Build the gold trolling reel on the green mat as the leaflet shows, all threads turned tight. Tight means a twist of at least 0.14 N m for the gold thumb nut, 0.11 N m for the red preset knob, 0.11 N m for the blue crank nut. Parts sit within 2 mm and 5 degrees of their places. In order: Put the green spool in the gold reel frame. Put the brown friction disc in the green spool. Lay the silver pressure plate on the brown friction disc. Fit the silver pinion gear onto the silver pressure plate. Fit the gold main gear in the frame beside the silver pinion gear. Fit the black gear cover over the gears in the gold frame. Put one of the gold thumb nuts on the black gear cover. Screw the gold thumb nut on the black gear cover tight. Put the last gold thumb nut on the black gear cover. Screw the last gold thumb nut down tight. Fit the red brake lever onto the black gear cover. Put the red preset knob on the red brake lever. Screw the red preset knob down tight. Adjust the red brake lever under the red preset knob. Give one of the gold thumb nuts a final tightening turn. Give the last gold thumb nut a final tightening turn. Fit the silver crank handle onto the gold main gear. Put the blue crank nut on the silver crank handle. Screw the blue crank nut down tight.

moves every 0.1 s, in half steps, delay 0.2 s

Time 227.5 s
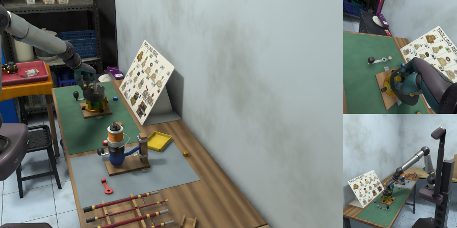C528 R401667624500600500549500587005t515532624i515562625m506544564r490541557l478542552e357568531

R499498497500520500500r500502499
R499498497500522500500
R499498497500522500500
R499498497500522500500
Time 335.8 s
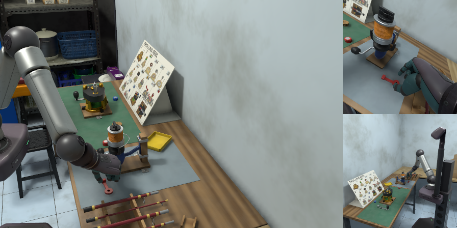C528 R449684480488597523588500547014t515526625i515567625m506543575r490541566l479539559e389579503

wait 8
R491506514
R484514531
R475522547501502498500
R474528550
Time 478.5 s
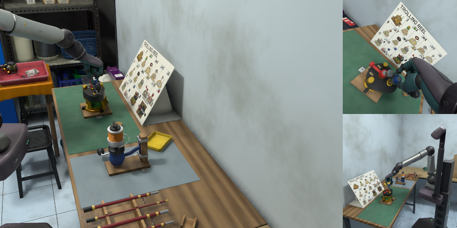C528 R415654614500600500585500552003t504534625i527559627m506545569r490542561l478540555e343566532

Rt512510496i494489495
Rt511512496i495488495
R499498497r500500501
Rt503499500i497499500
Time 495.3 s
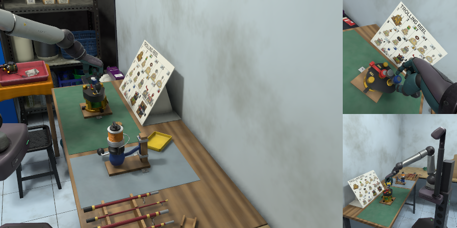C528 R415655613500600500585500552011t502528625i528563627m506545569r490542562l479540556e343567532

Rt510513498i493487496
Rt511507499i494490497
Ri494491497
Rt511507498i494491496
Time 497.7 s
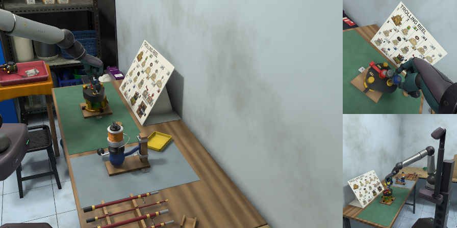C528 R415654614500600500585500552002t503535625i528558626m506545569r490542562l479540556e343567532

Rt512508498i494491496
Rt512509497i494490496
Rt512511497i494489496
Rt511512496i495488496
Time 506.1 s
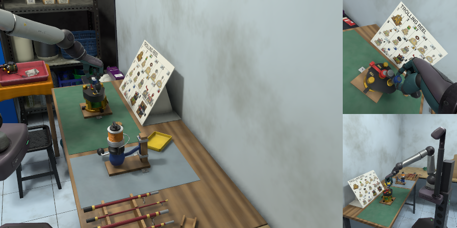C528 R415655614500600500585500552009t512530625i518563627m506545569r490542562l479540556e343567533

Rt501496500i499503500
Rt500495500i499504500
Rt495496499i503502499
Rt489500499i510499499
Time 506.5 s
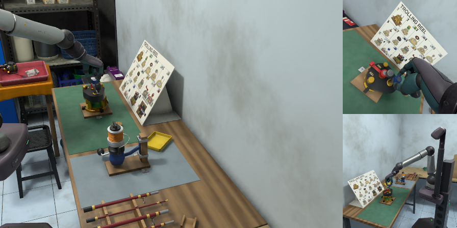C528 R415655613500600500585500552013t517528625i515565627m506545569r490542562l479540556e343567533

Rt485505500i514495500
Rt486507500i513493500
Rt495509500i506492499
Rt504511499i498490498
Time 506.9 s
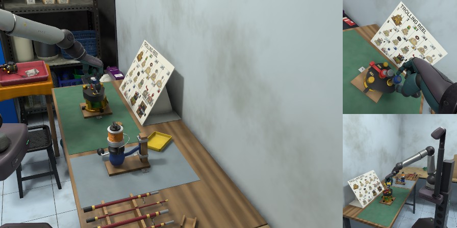C528 R415655614500600500585500552012t504527624i527564626m506545569r490542562l479540556e343567533

Rt510513499i493487497
Rt511508500i493490498
Ri494491497
Rt511507498
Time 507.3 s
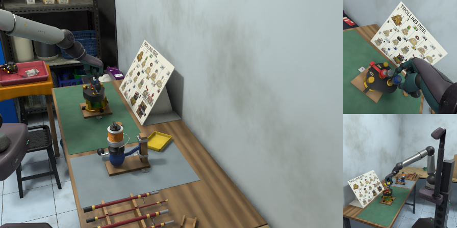C528 R415655614500600500585500552001t502535624i528557626m506545569r490542562l479540556e343567533

Rt511508498i495491496
Rt512509497i494490495
Rt512510497i493490496
Rt512511497i494489496
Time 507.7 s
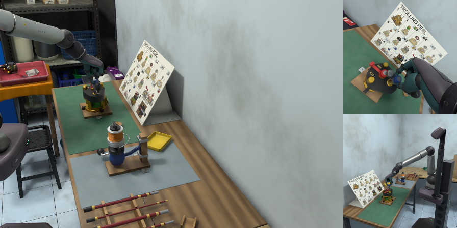C528 R415655614500600500585500552005t506533625i525559627m506545569r490542562l479540556e343567533

Rt511512496i495488496
Rt509513496
Rt504499499i497500499
Rt502497500i498502500
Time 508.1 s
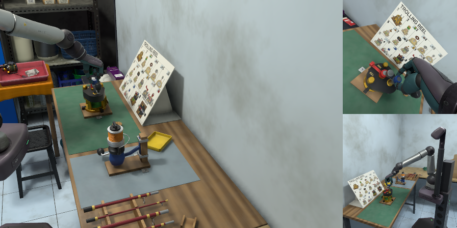C528 R415655614500600500585500552009t514530625i517563627m506545569r490542562l479540556e343567533

Rt501495500i499504500
Rt498496500i501503500
Rt492498500i508501500
Rt486503500i513497500
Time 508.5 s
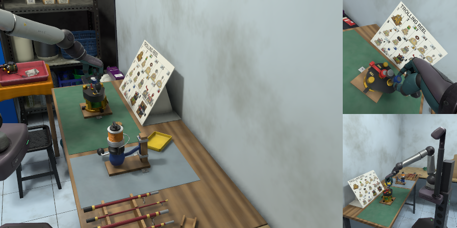C528 R415655613500600500585500552014t516526625i515566626m507545569r490542562l479540556e343567533

Rt485507500i514493500
Rt491509499i508492499
Rt500510499i500490498
Rt508512499i495488497
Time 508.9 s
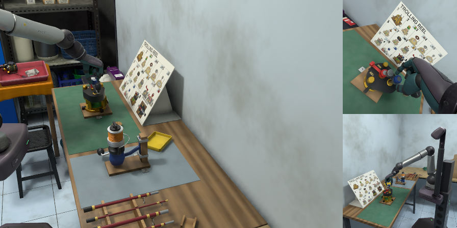C528 R415655614500600500585500552010t501529625i529563627m506545569r490542562l479540556e343567533

Rt510512499i493487497
Rt510507499i494491497
Rt510507499
Rt511507498i494491496
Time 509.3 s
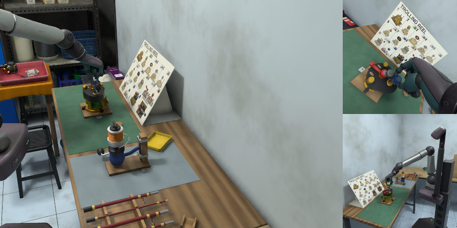C528 R415655614500600500585500552001t503535625i528557626m506545569r490542562l479540556e343567533

Rt512508498i494491496
Rt512509497i494490496
Rt512510497i494489496
Rt511511496
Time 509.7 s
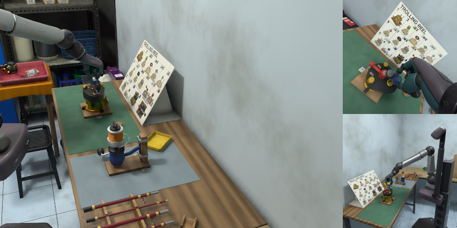C528 R415655614500600500585500552006t506532625i523561627m506545569r490542562l479540556e343567533

Rt510512496i496487496
Rt508513496
Rt503498500i498501500
Rt501495500i499504500
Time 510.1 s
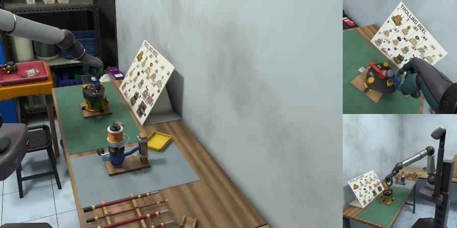C528 R415655614500600500585500552009t515530624i516563627m506545569r490542562l479540556e343567533

Rt499495500i500504499
Rt494497500i505502499
Rt488501500i511499500
Rt485506500i514495500
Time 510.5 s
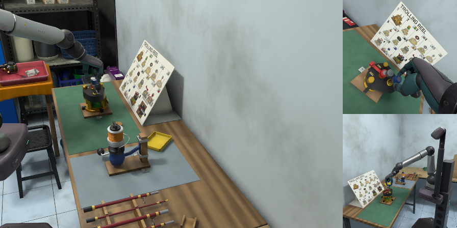C528 R415655613500600500585500552015t516525624i515566626m507545569r490542562l479540556e343567533

Rt488508500i511492500
Rt496509500i504491499
Rt505511499i497489498
Rt510513498i493487496
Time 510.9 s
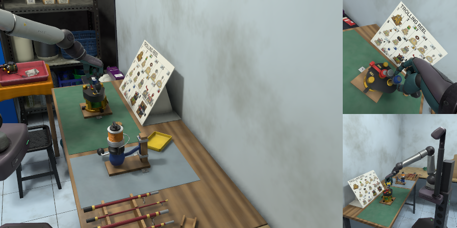C528 R415655614500600500585500552007t500531625i530561626m506545569r490542562l479540556e343567533

Rt511508499i494490497
Ri494491497
Rt511507499
Rt511508498i494491496
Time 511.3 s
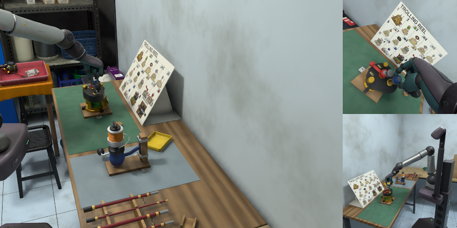C528 R415655614500600500585500552002t503535624i528558626m506545569r490542562l479540556e343567533

Rt512509497i494490496
Rt512510497i493490496
Rt512511496
Rt511512496i495488496
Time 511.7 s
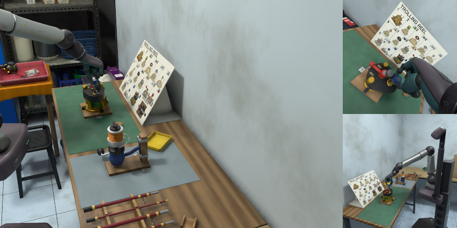C528 R415655614500600500585500552006t507532625i523561627m506545569r490542562l479540556e343567533

Rt509513496
Rt504499500i497500500
Rt502496500i499503500
Rt501495500i499504500
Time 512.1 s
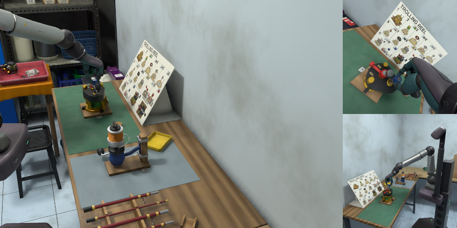C528 R415655614500600500585500552009t516530625i516563627m506545569r490542562l479540556e343567533

R499500497t497496500i502503499
Rt490499499i508500499
Rt485504500i513496500
Rt486507500i514493500
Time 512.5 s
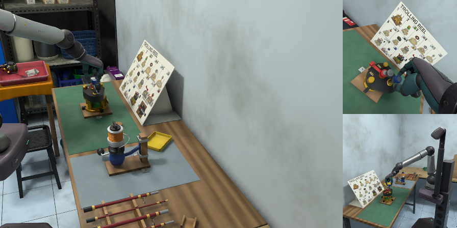C528 R415655613500600500585500552016t515525625i516567626m506545569r490542562l479540556e343567533

Rt493509500i508492500
Rt502511499i500490498
Rt508513499i493487497
Rt510512498i493487496
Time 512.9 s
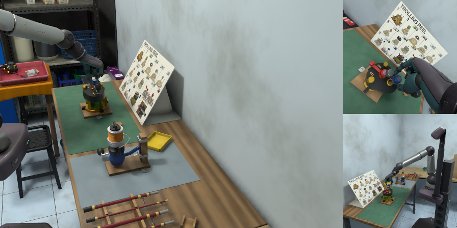C528 R415655613500600500585500552005t500532625i531559626m506545569r490542562l479540556e343567533

Rt510507499i494491497
Rt511507499
Rt511507498i493491496
Rt512508498
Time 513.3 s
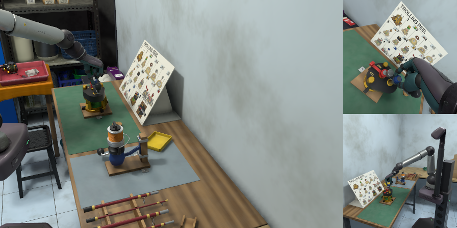C528 R415655613500600500585500552002t503535624i528558626m506545569r490542562l479540556e343567533

Rt512509497i493490496
Rt512510497i494489496
Rt511511496i494488495
Rt510513496i497487496
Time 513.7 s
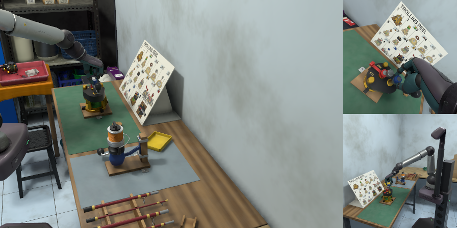C528 R415655614500600500585500552007t509531625i522562627m506545569r490542562l479540556e343567533

hold
Rt502498500i499502500
Rt501495500i499504500
Rt499495499i500504499
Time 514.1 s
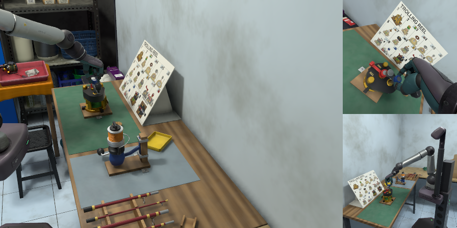C528 R415655613500600500585500552009t516530625i516563627m506545569r490542562l479540556e343567533

Rt493497500i506501500
Rt487502500i512498500
Rt484506500i514494500
Rt489508500i510492499
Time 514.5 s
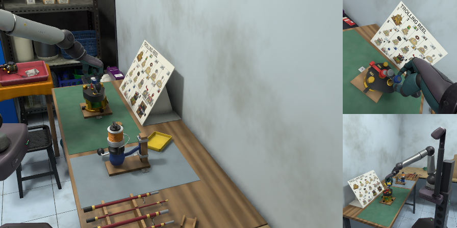C528 R415655613500600500585500552016t513525624i519567626m506545569r490542562l479540556e343567533

Rt498510500i502491499
Rt506512499i495488497
Rt510513498i493487496
Rt511507499i494490497
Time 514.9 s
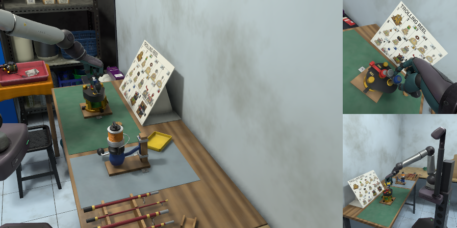C528 R415655613500600500585500552002t501534625i530558626m506545569r490542562l479540556e343567533

hold
Rt511507499i494491497
Rt511508498i493491496
Rt512508497
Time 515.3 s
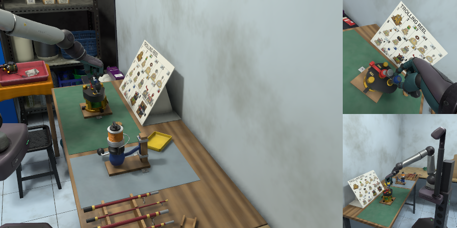C528 R415655613500600500585500552002t504534625i527558626m506545569r490542562l479540556e343567533

Rt513510496i494490495
Rt512511496i495488495
Rt510512496i495487496
Rt508513496
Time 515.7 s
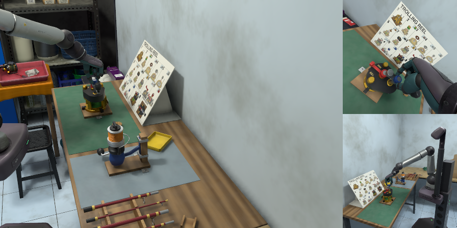C528 R415655614500600500585500552008t510531624i521562626m506545569r490542562l479540556e343567533

Rt503499500i498500500
Rt502496500i500503500
Rt500495500i499504500
Rt496496500i504502500
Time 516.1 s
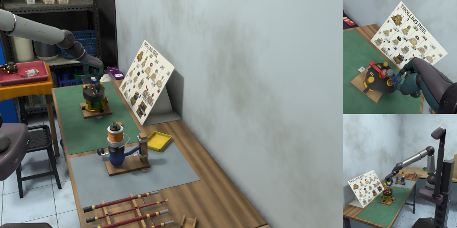C528 R415655613500600500585500552011t516529624i515564627m506545569r490542562l479540556e343567533

Rt489500500i510499500
Rt485505500i514495500
Rt486508500i512493500
Rt494509500i505492499
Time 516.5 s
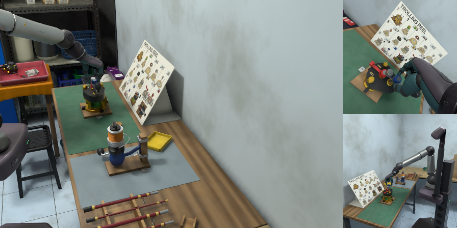C528 R415655613500600500585500552015t510525625i522566627m506545569r490542562l479540556e343567533

Rt504511499i498490497
Rt510513498i494487496
Rt512508499i494490497
hold
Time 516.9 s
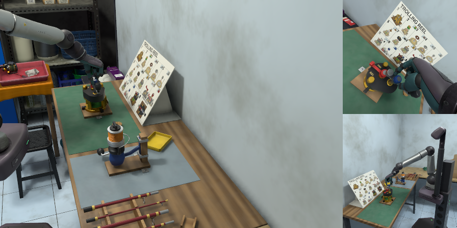C528 R415655613500600500585500552001t502535625i529557626m506545569r490542562l479540556e343567533

Ri494491497
Rt511507498i494491496
Rt511508497i493490496
Rt512509497i493490496
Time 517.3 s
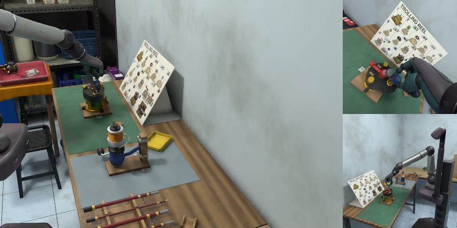C528 R415655613500600500585500552003t505534625i527558626m506545569r490542562l479540556e343567533

Rt512511497i494489496
Rt511512496i495488495
Ri497487496
Rt504499499i497500499
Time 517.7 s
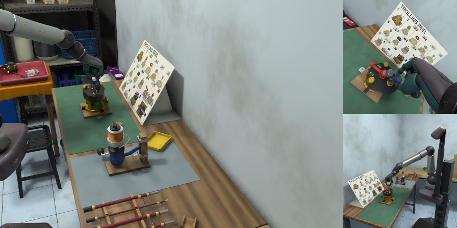C528 R415655614500600500585500552009t511530625i519562627m506545569r490542562l479540556e343567533

Rt502497500i498502500
Rt501495500i499504500
Rt498496500i501503500
Rt492498500i507501500
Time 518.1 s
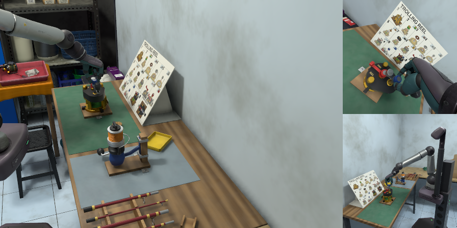C528 R415655613500600500585500552012t516528624i515565626m506545569r490542562l479540556e343567533

Rt486503500i513497500
Rt485507500i514493500
Rt491509500i509492499
Rt500510499i501490498
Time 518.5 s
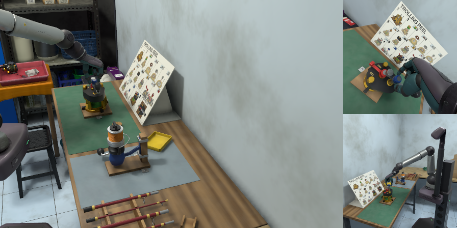C528 R415655613500600500585500552014t506526625i525565627m506545569r490542562l479540556e343567533

Rt508512499i495488497
Rt510512498i493487496
Rt511507499i494491497
Ri494491497
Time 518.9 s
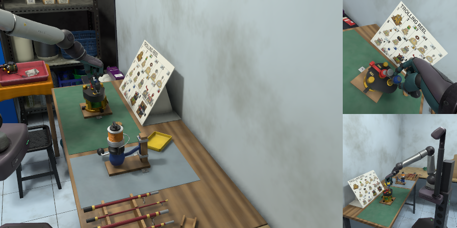C528 R415655613500600500585500552001t502535624i529557626m506545569r490542562l479540556e343567533

Rt511507499i494491497
Rt512508498i494491496
Rt512509497i493490496
Rt512510496i493490495
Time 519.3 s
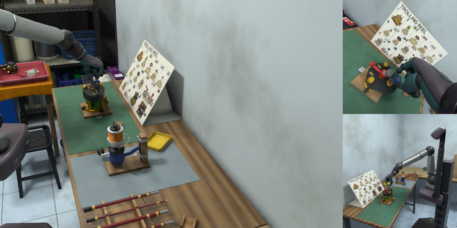C528 R415655614500600500585500552004t505533625i526559626m506545569r490542562l479540556e343567533

Rt512511496
Ri497487496
Rt509513496
Rt503498500i497501500
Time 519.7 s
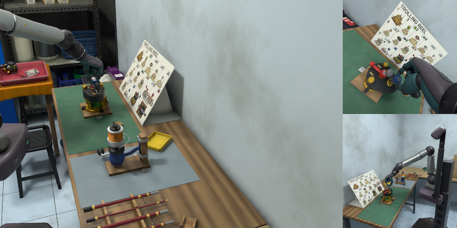C528 R415655614500600500585500552009t513530624i518563626m506545569r490542562l479540556e343567533

Rt502495500i498504500
Rt499495500
Rt494497500i505502500
Rt488501500i511498500
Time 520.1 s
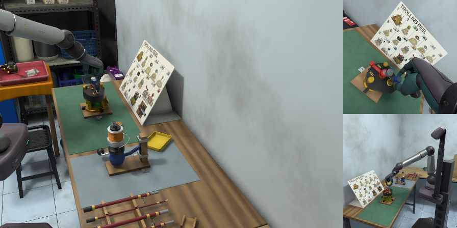C528 R415655613500600500585500552013t517527624i515566626m506545569r490542562l479540556e343567533

Rt485506500i515495500
Rt488508500i511493499
Rt496509500i504492499
Rt505511499i496489497
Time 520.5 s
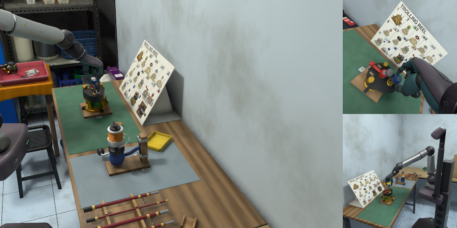C528 R415655613500600500585500552011t503528625i528564627m506545569r490542562l479540556e343567533

Rt510513498i493487496
Rt511507499i494490497
hold
Rt511507499i495491497
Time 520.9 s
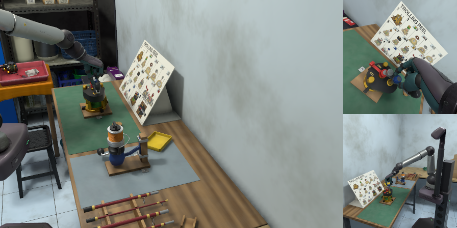C528 R415655613500600500585500552001t503535624i528558626m506545569r490542562l479540556e343567533

Rt511508498i494491496
Rt512508497i493491496
Rt512509497i493490496
Rt512511497i494489496
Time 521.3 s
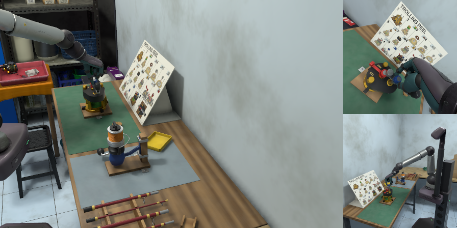C528 R415655614500600500585500552005t505533625i525560626m506545569r490542562l479540556e343567533

Rt511512496i496488496
hold
Rt504499500i498500500
Rt502496500i499503500
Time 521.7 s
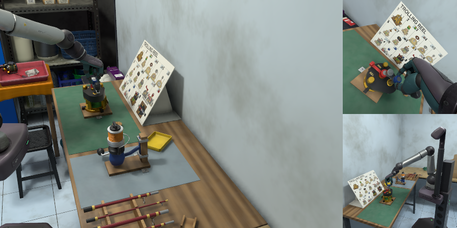C528 R415655613500600500585500552009t514530625i517563626m506545569r490542562l479540556e343567533

Rt501495500i499504500
Rt497496499i502503499
Rt490499500i508500500
Rt485504500i513496500
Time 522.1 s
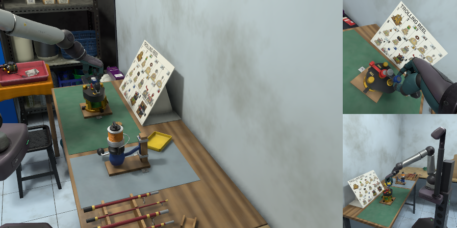C528 R415655613500600500585500552015t517526625i515566626m506545569r490542562l479540556e343567533

Rt485507500i513493500
Rt492509499i507492499
Rt502511499i500490498
Rt509513499i494488497
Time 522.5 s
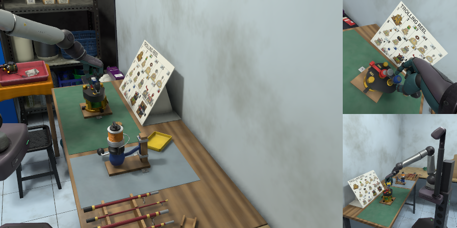C528 R415655613500600500585500552009t501529625i529562626m506545569r490542562l479540556e343567533

Rt510512499i493488497
Rt510507499i494491497
Rt511507499
Ri494491496
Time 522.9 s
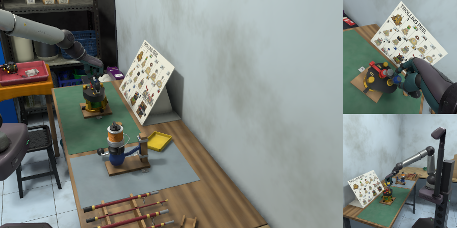C528 R415655613500600500585500552001t503535624i528558626m506545569r490542562l479540556e343567533

R499500497t512508498i494491496
Rt512509497i493490496
Rt513510497i494489496
Rt512511496i494488496
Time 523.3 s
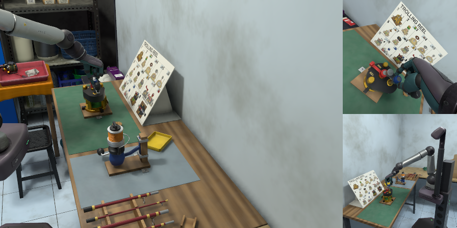C528 R415655614500600500585500552005t506533625i524560626m506545569r490542562l479540556e343567533

Rt511512496
hold
Rt505497500i499502500
Rt504495500i499505500
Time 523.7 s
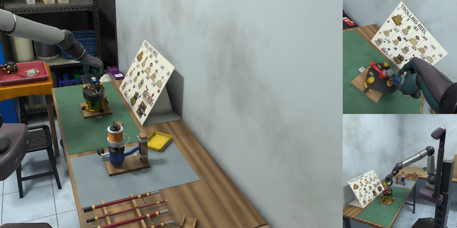C528 R415655614500600500585500552009t512530624i516563626m506545569r490542562l479540556e343567533

Rt501495500i500504500
Rt494498500i506502500
Rt487502500i512498500
Rt485506500i515494500
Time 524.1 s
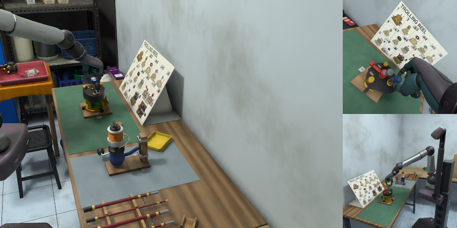C528 R415655613500600500585500552015t516525624i515567626m506545569r490542562l479540556e343567533

Rt489508500i510492499
Rt498510500i502491499
Rt506512499i495488497
Rt511513498i493487496
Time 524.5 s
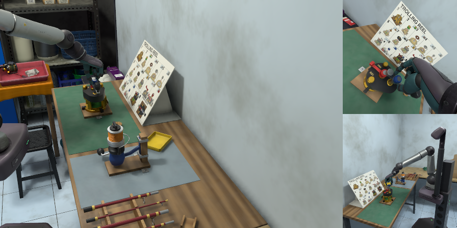C528 R415655613500600500585500552007t500531625i531560626m506545569r490542562l479540556e343567533

Rt511507499i494491497
hold
Rt511506499i494492497
Rt512507498i494491496
